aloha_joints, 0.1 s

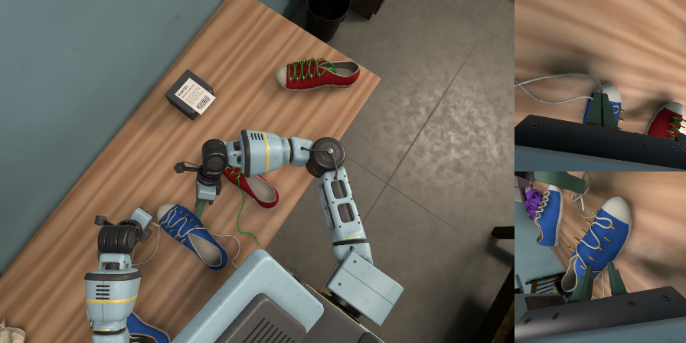R joints 112 48 -75 92 122 -74 1, 538 -152 93, -14 69 -71, 56 -54 -63, 26. L joints 130 5 -94 60 100 -75 56, 640 -28 94, 12 -24 -96, 2 -97 24, 1. Torso joints 317. Base. Camera 350 -181 1175, 10 -16 -98, -80 -60 1
[2.262, 0.093, -1.634, 1.042, 1.740, -1.317, 0.980, 0.01, 1.951, 0.834, -1.315, 1.598, 2.121, -1.289, 0.022, 0.23, 0.317, 0.000, 0.000, 0.000]

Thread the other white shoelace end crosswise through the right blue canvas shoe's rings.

[2.255, -0.001, -1.611, 0.987, 1.713, -1.293, 1.023, 0.00, 1.928, 0.763, -1.282, 1.423, 2.148, -1.371, -0.176, 0.23, 0.316, 0.000, 0.000, 0.000]
